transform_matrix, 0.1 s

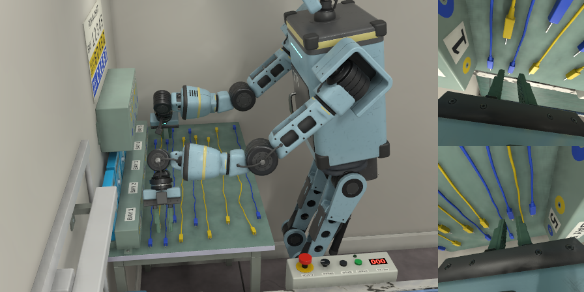R 564 -309 45, -2 -45 -89, 100 -2 -1, 19. L 565 343 45, -2 46 -89, -100 -2 2, 26. Base. Camera 489 1644 982, -6 -89 -46, -100 8 -2
right matrix: 0.014 1.000 -0.015 0.564 0.891 -0.019 -0.453 -0.309 -0.453 -0.008 -0.891 0.045; gripper: 0.019
left matrix: 0.013 -1.000 -0.024 0.565 -0.888 -0.022 0.459 0.343 -0.459 0.015 -0.888 0.045; gripper: 0.026
base: 0.000 0.000 0.000

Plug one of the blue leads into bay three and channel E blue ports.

right matrix: 0.004 1.000 -0.009 0.564 0.892 -0.007 -0.453 -0.316 -0.453 -0.006 -0.892 0.025
left matrix: 0.011 -1.000 -0.019 0.565 -0.891 -0.018 0.454 0.349 -0.455 0.012 -0.891 0.026
